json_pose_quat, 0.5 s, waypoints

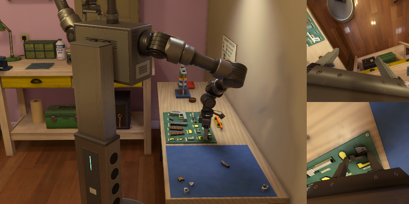R 356 -392 16, 0 0 -100, -94 -34 0, 56. L 365 429 578, 0 0 -100, 0 100 0, 110. Base. Camera -1204 -1049 863, 78 51 -36, 54 -84 0
{"right": {"position": [0.356, -0.392, 0.016], "rotation": [0.000, 0.818, -0.576, 0.001], "gripper": 0.056}, "left": {"position": [0.365, 0.429, 0.578], "rotation": [0.001, 0.001, 1.000, 0.001], "gripper": 0.110}, "base": [0.000, 0.000, 0.000]}

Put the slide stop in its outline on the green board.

{"right": {"position": [0.356, -0.391, 0.016], "rotation": [0.001, 0.818, -0.576, 0.000], "gripper": 0.035}, "left": {"position": [0.366, 0.430, 0.578]}, "base": [0.000, 0.000, 0.001]}
